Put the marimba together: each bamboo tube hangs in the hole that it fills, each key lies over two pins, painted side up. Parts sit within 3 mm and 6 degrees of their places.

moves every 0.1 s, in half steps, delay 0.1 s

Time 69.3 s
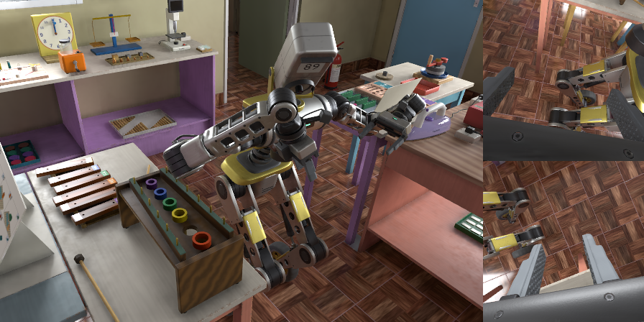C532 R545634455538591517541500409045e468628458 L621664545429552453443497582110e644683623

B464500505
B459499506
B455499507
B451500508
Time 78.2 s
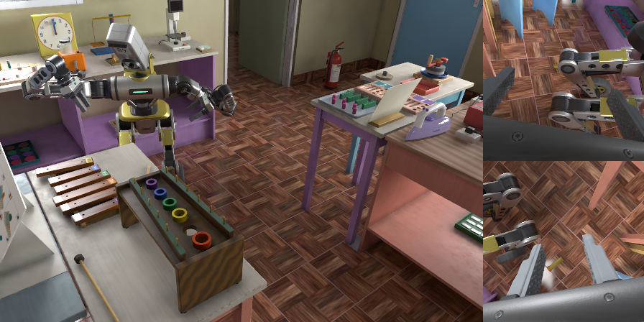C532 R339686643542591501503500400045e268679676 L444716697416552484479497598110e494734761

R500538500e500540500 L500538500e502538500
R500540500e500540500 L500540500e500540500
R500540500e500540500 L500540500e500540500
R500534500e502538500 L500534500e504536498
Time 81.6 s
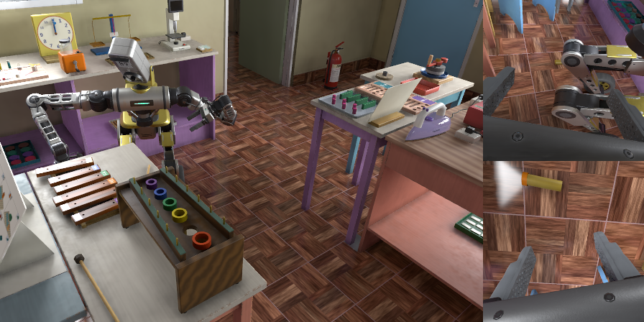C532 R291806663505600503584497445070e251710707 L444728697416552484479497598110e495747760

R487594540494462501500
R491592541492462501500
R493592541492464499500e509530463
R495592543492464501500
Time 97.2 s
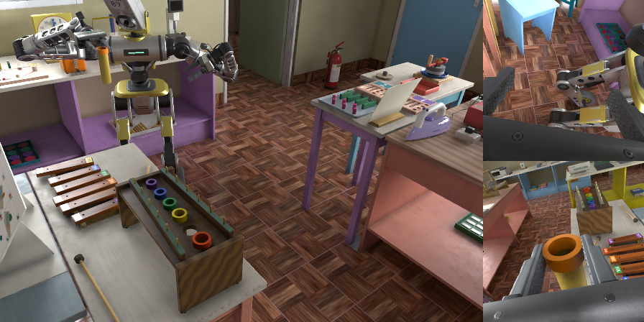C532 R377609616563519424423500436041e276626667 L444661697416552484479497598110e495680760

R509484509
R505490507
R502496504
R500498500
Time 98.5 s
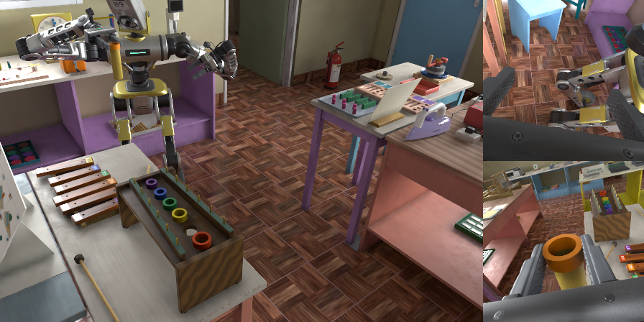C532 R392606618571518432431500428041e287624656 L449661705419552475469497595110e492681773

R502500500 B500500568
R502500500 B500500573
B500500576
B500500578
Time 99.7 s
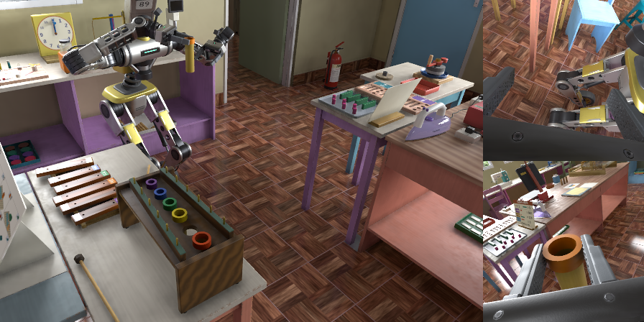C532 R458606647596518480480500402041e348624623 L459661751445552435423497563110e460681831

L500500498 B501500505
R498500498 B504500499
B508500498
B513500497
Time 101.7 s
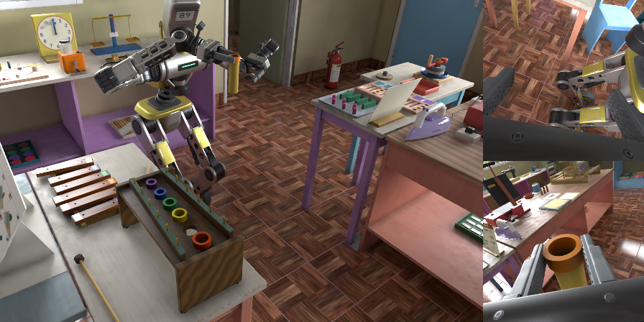C532 R506606586594518471470500405041e394624573 L518661689438552441430497571110e527680769

B572499486
B574499485
B575499485
B576499485
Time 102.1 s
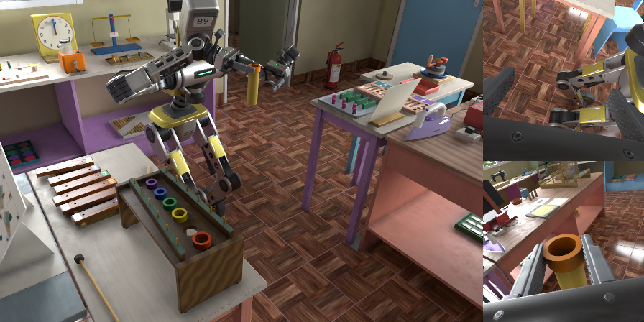C532 R523606560593518466466500406041e411624552 L539661662436552444433497574110e551680742

B576499485
B577499485
B577499485
B576499485
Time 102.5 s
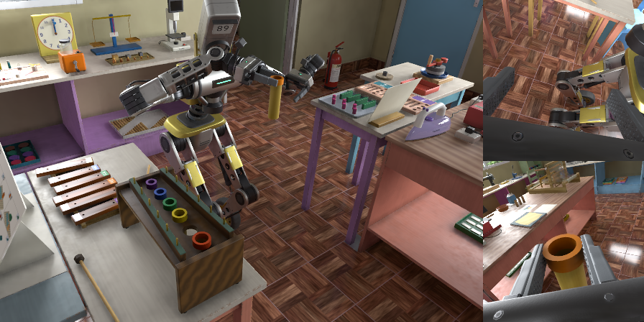C532 R539607532591518462462500408041e427624529 L560661634433552447436497577110e576680713

B575499485
B575499485
B574499486
B572499486
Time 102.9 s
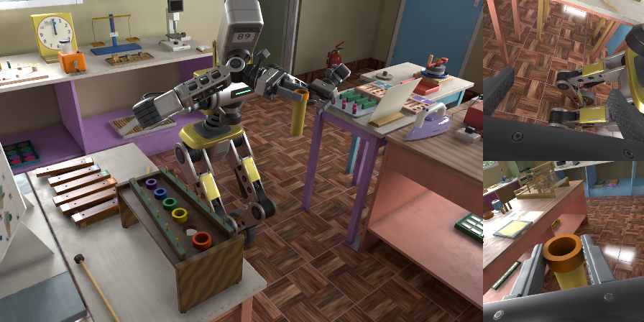C532 R554607504589518458458500409041e442624506 L580661605431552450440497580110e599680683

B570499486
B568499486
B566499487
B563500488
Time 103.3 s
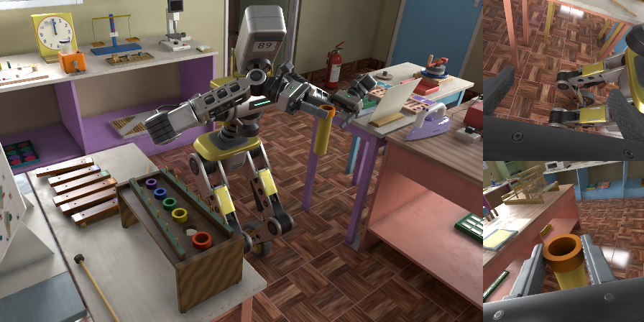C532 R566607478587518455454500411041e454624485 L596661578429552453443497582110e618680655

B561500488
B558499489
B554499489
B550499490
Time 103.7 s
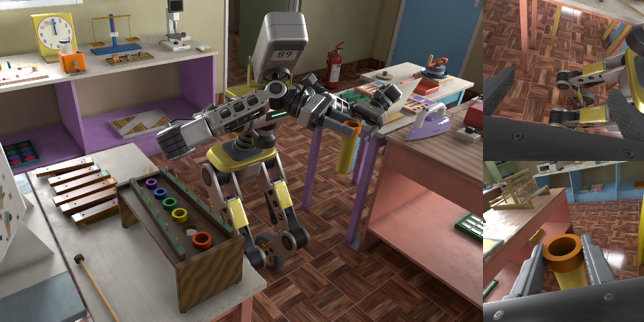C532 R576607455586518452451500413041e464624466 L609661554427552455446497584110e634680631

B547500491
B543500492
B539500492
B535500493
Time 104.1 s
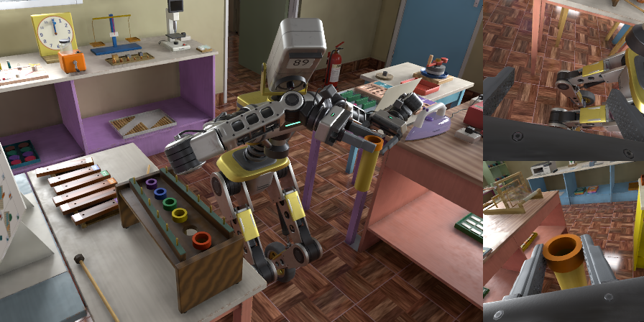C532 R583607438585518450449500414041e471624452 L619661536426552457448497585110e646680612

B530500494
B526500495
B521500496
B517500497
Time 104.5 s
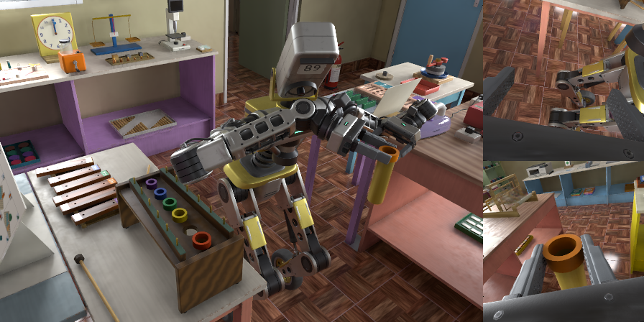C532 R587607428584518448448500415041e476624443 L624661525426552458449497586110e652680601

B512500497
B507500498
hold
B500500496
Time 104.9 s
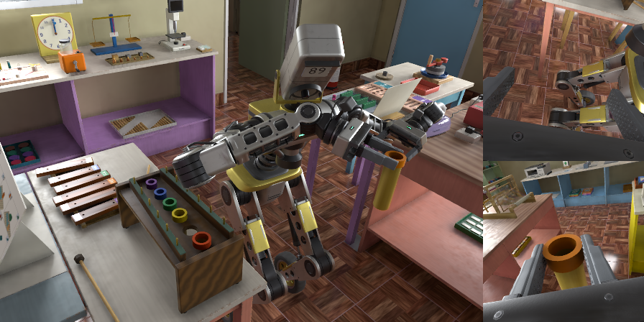C532 R588607424584518448447500415041e477624440 L626661521425552459450497586110e654680597

B500500488
B500500479
B500500470
R498498500 B500500462
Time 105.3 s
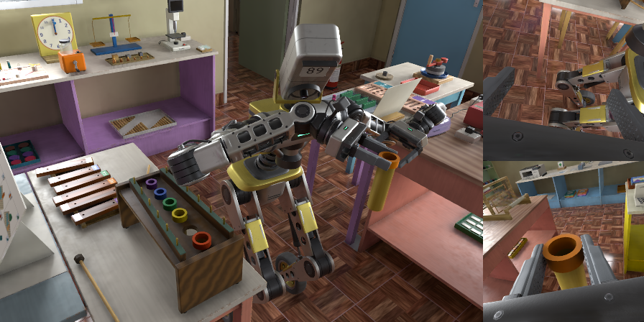C532 R581606422580518443442500418041e471624444 L624661517423552463455497589110e657680591

B501500455
R498500498 L500500498 B501500449
B500500442
B500500436
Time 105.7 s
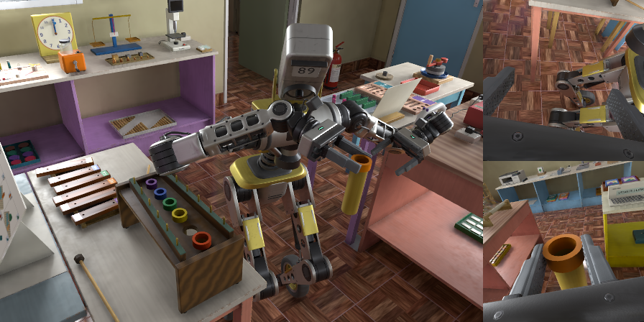C532 R562606418571518432431500428041e456625457 L619661505418552475468497595110e663680574

L498500500 B500500430
R500500500 B500500426
B500500422
B500500420
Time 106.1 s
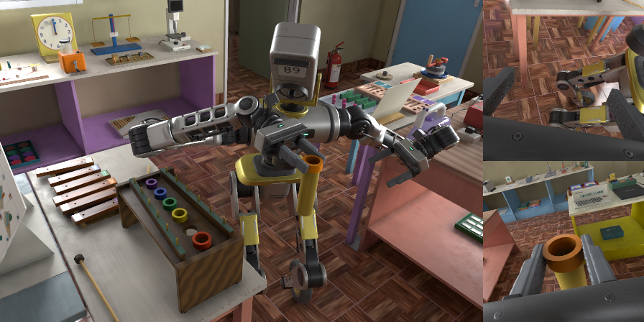C532 R534606418555518418417500444041e439625478 L608661490415552493490497599110e666680548

B500500418
B500500416
R498500500 B500500415
B500500416
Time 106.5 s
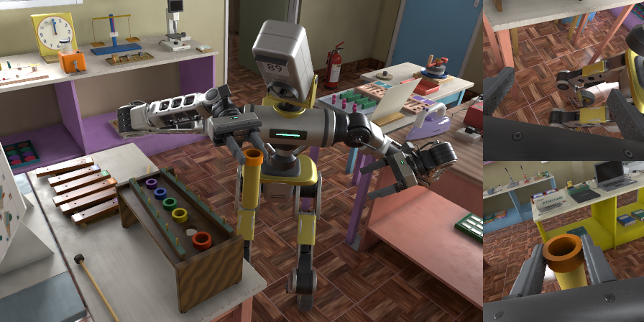C532 R503606424533518407406500467041e426625506 L593661477416552514515497599110e663680518

B500500418
B500500420
B500500423
B500500427
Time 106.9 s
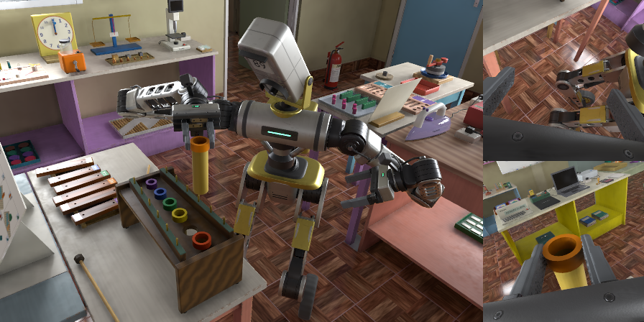C532 R475606438510517402400500490041e420625536 L575661467422552534538497593110e652680491

R502500500 B500500432
B500500437
B500500443
B500500449
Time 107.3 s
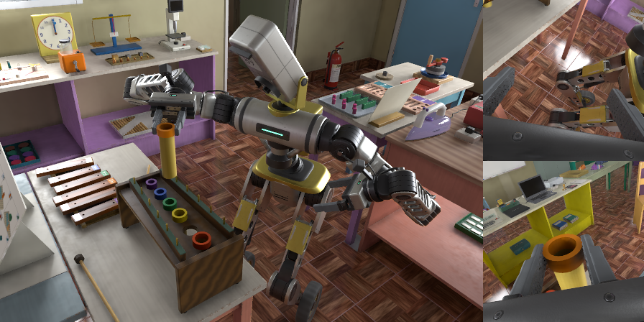C532 R456606453491517402400500509041e420625560 L559661463430552548555497584110e640680471

B500500456
B500500464
R502500498 L502500500 B500500472
B500500480
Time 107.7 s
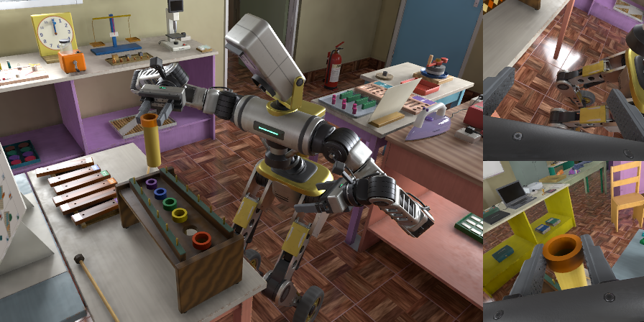C532 R446606464480517404402500520041e422625574 L550661462435552556564497577110e631680461

B500500489
hold
hold
R492502517
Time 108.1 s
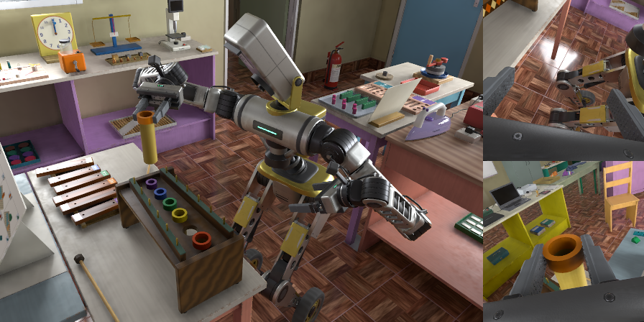C532 R445607466478518404402500522041e423625576 L549661462436552557565497576110e629680460

R481506539
R468510564
R460514582
R453514594
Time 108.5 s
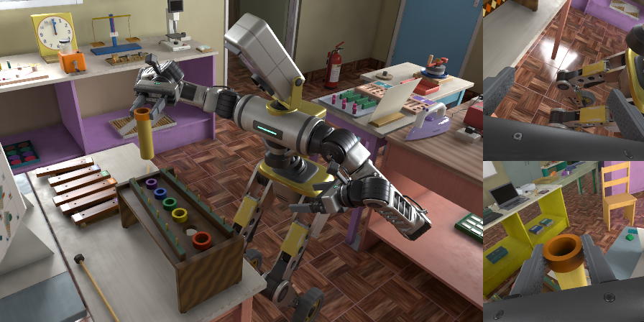C532 R439609478478517404402500522041e424630591 L549661462436552557565497576110e629680460

R452516599
R452518599
R452520597
R452522597
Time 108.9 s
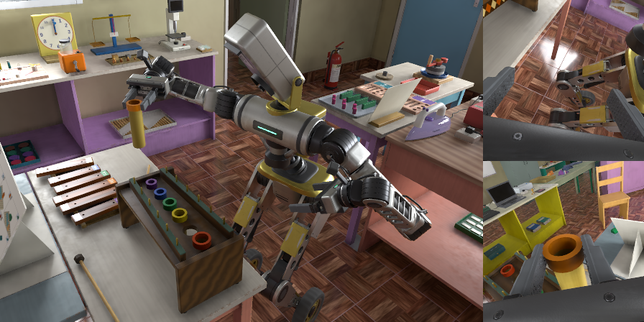C532 R428612499478517404402500522041e434638614 L549661462436552557565497576110e629680460

R452526597
R452530597e574538575 Le500500500
R453534594
R453540592
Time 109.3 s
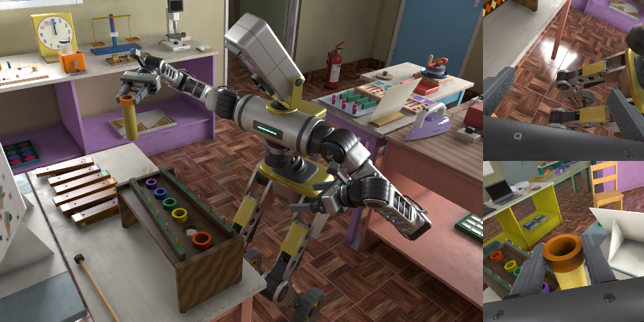C532 R418618520478517404403500522041e449646631 L549661462436552557565497576110e629680460

R455546590
R456550588
R458556584e549546518
R461566577
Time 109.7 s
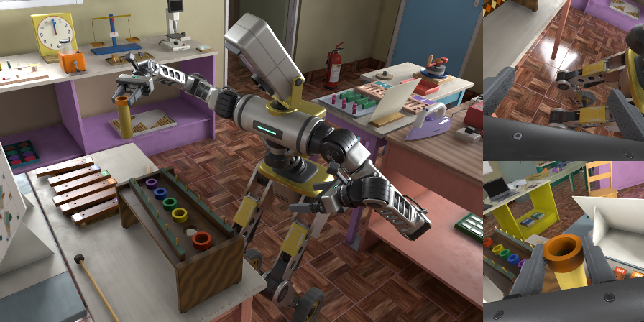C532 R408629539478517404403500522041e462655639 L549661462436552557565497576110e629680460

R463574573
R468582564
R473590556
R477598545e532540500
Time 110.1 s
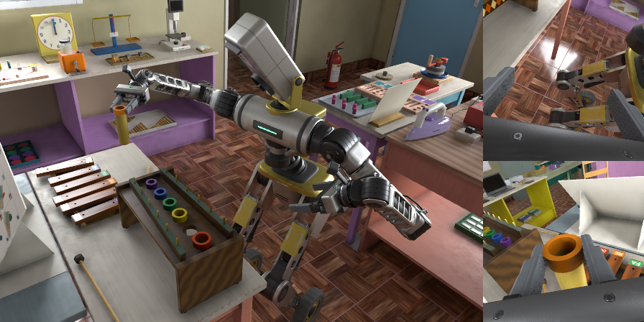C532 R402646553478517404402500522041e471663640 L549661462436552557565497576110e629680460

R482602534e526542495
R489598522502502500500e523538493
R495592511
R499572504
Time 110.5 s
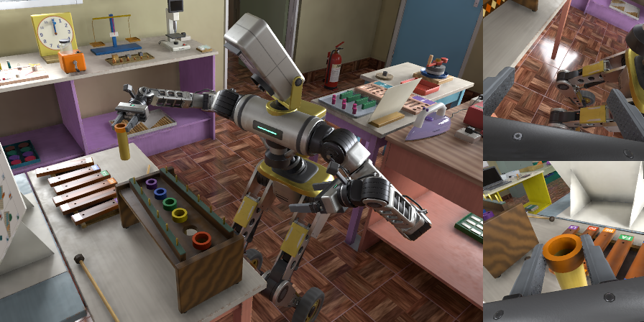C532 R399667558478517404403500523041e476671639 L549661462436552557565497576110e629680460

R498548500500500500500
R500522500
R500508500
hold
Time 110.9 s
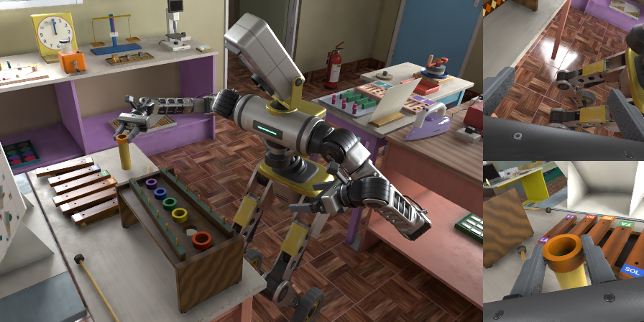C532 R399674558478517404403500523041e477673638 L549661462436552557565497576110e629680460

hold
R500504500
R500508500
R500512502
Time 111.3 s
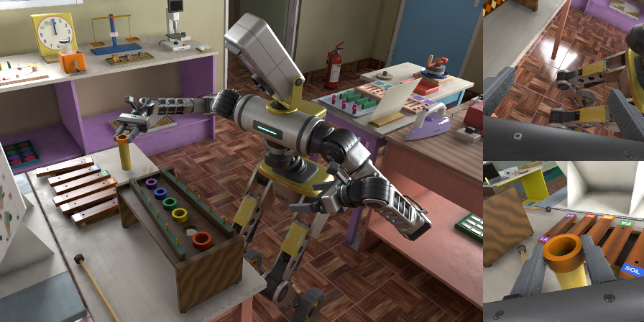C532 R399675558478518404403500523041e477674638 L549661462436552557565497576110e629680460

R500512500
R500512500
R500512500
hold
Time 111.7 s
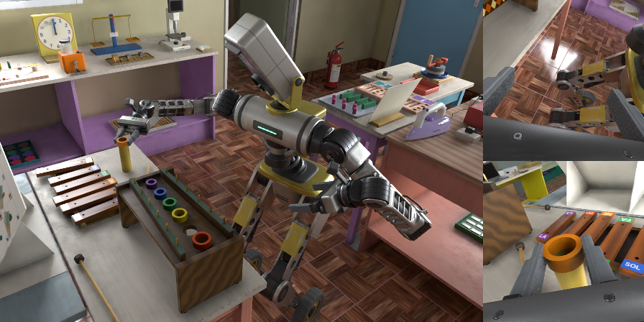C532 R399678558477517404403500523041e478675638 L549661462436552557565497576110e629680460

hold
hold
R500502500500500500524
hold
hold
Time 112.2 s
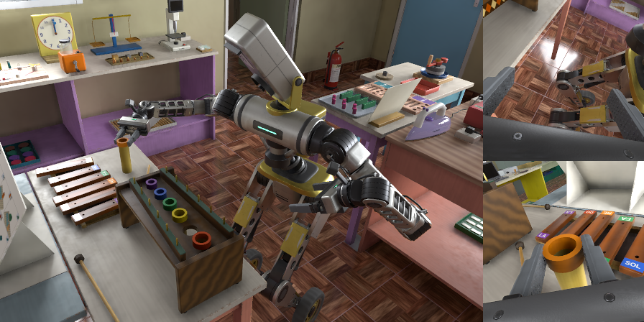C532 R399678558477517404403500523063e478675638 L549661462436552557565497576110e629680460

hold
hold
hold
hold
R500500500508500499500
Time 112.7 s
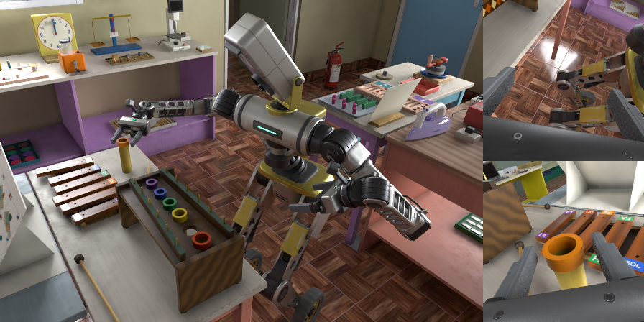C532 R399678558477517404403500523065e478675638 L549661462436552557565497576110e629680460

R500500500518500496500
R500498500526500495500
R500500500531500492500
R500500500533500492500e477448511
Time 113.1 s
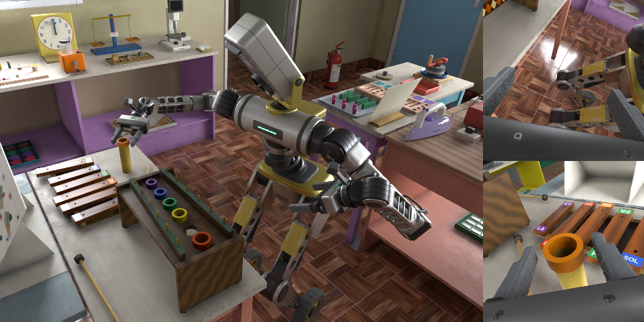C532 R399678558478531408403500523065e475665641 L549661462436552557565497576110e629680460

R500500500533500492500
R500498500535500492500
R500498500535500492500
R500500502533500494500
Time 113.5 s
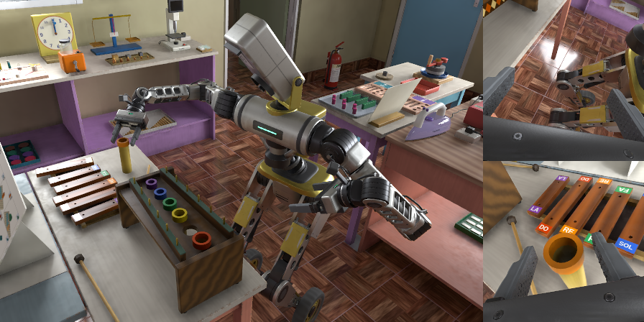C532 R399678558481555419403500523065e469654642 L549661462436552557565497576110e629680460

R500500502533500494500
R500498502528500495500
R500498500522500495500
R500500502512500497500
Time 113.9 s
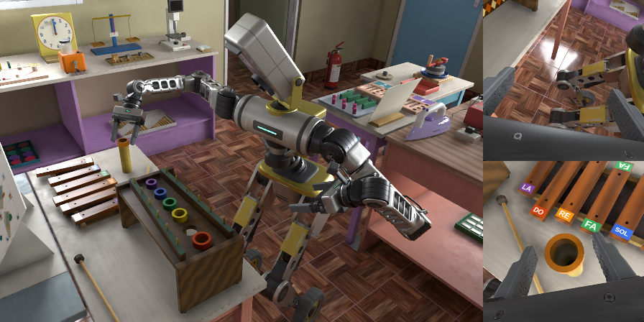C532 R399677559484572433403499523065e463648640 L549661462436552557565497576110e629680460

hold
hold
hold
R500500498500500500460
R500500500500500500460
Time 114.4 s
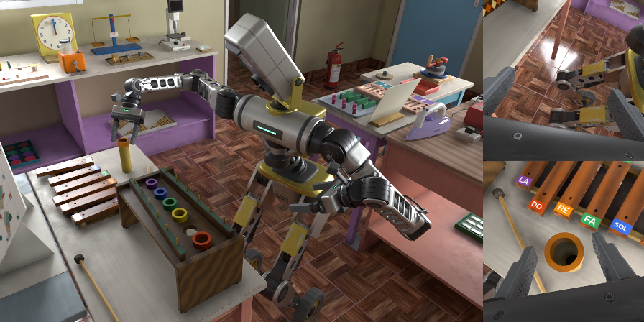C532 R399678559485575435403500523065e462648640 L549661462436552557565497576110e629680460

R500500500500500500460
R500500500500500500460
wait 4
R500492500
R500474500
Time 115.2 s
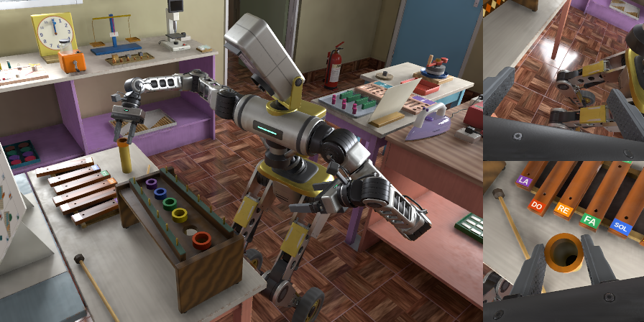C532 R399677559485575435403500523041e462647640 L549661462436552557565497576110e629680460

R503452496500498500500
R508432487e481502490
R518422470500496500500
R530418450500494500500
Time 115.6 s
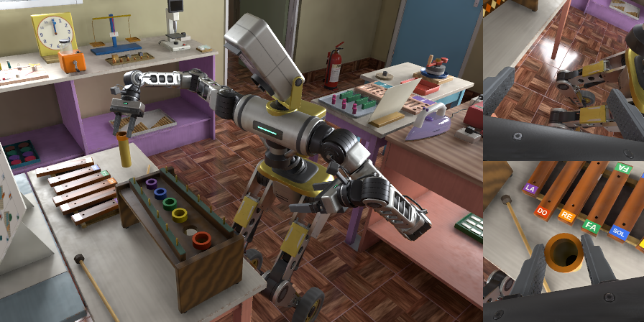C532 R400666557485575435402500522041e459647638 L549662462436552557565497576110e629681459

R540418435500494500500
R545422428498492500500
R547426424498492500500
R547430422500492500500
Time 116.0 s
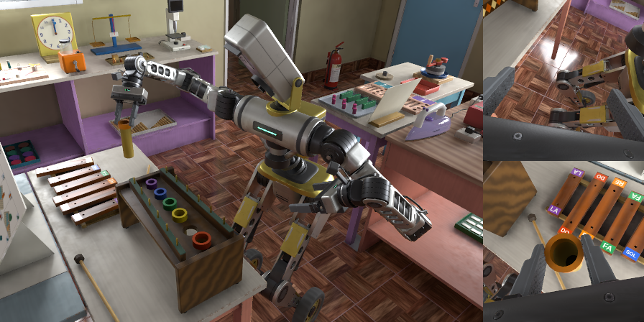C532 R409649543489575434401499517041e448644630 L549661462436552557565497576110e629681459

R548434419500492500500
R550438417498492500500
R550442417498494500500e442470423
R552446415500492500500e447464418
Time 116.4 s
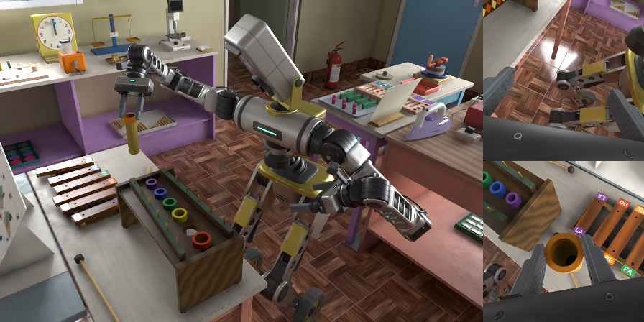C532 R419635526492575434401499511041e434638615 L549661462436552557565497576110e629681460

R553452411500492500500e455458417
R555458409500492500500
R557464406498492500500
R557470406498492500500
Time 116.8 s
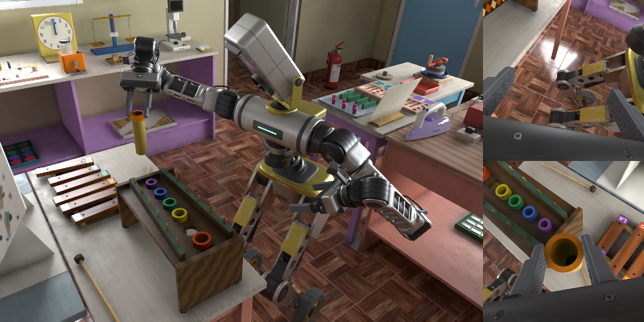C532 R431625507496575434400499505041e426629596 L549661462436552557565497576110e629680460

R559476404498492500500
R559482404500492500500
R558490402500492500500e501466407
R560496402500492498500e507470410
